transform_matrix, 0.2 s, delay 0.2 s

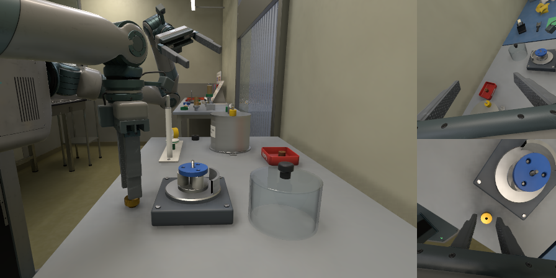R 566 -127 892, 0 0 -100, 71 -71 0, 46. L 600 262 1172, 81 -38 -44, -56 -74 -37, 128. Base. Camera 822 -513 1088, -25 94 -22, 97 25 0
right matrix: 0.707 0.707 -0.004 0.566 0.707 -0.707 0.002 -0.127 -0.001 -0.004 -1.000 0.892; gripper: 0.046
left matrix: 0.188 -0.556 0.809 0.600 -0.548 -0.743 -0.384 0.262 0.815 -0.371 -0.444 1.172; gripper: 0.128
base: 0.000 0.000 0.000

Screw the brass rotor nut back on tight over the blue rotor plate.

right matrix: 0.701 0.713 -0.004 0.566 0.713 -0.701 0.002 -0.127 -0.002 -0.004 -1.000 0.867; gripper: 0.043
left matrix: 0.188 -0.557 0.809 0.600 -0.548 -0.743 -0.384 0.262 0.815 -0.371 -0.444 1.172
